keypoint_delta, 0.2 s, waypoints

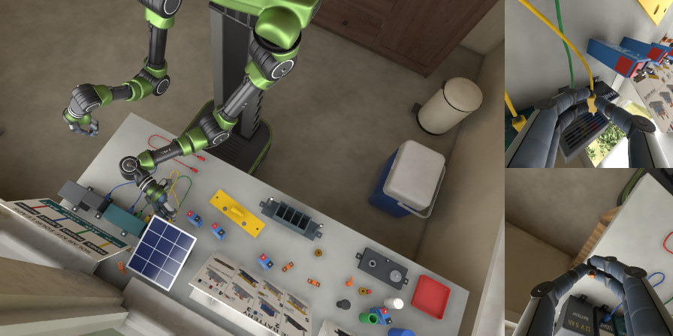R -545 1287 623, 0 100 -3, 99 0 16, 4, tips 0 -10 146, 12 11 146, -12 12 147. L -209 1331 297, 39 71 -59, 72 -63 -29, 5, tips 0 16 144, 12 -7 146, -12 -6 147. Base. Camera 2175, 7 93 35, 100 -8 0

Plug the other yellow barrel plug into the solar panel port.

R501500500504500501495500500t500506498i500497499m500492497 L528514461508508517517502516t500479491i500517492m500520490 B500500500
